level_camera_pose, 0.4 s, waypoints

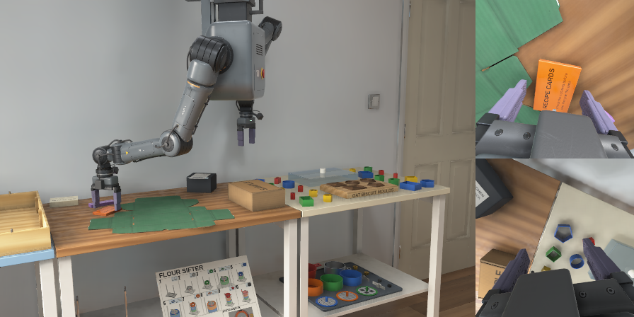R 39 297 2312, 0 100 0, 53 0 85, 94. L -535 488 1853, 0 100 0, -92 0 39, 94. Base. Camera 515, 0 16 99, 100 2 0
R510574828500600500553500585094 L366622713500600500408500539094 B500500500

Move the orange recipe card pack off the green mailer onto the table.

L366626713499600500408499539066
